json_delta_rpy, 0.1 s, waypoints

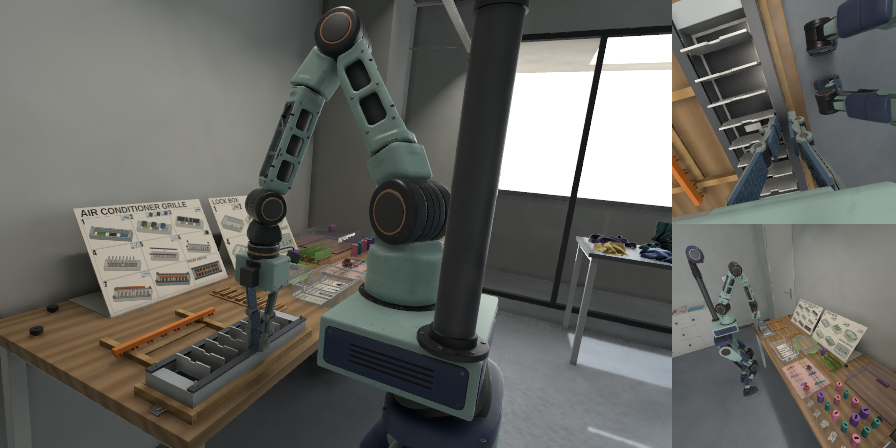R 313 25 827, 0 0 -100, -100 0 0, 15. Base. Camera -138 610 1211, 44 -88 -17, -88 -46 8

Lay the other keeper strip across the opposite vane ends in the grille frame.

{"arm": {"rotation": {"roll": -0.5, "pitch": 0.0, "yaw": 0.2}, "grip": 0.18}, "base": {"forward": -0.4, "left": -0.5, "turn_left": 0.0}}
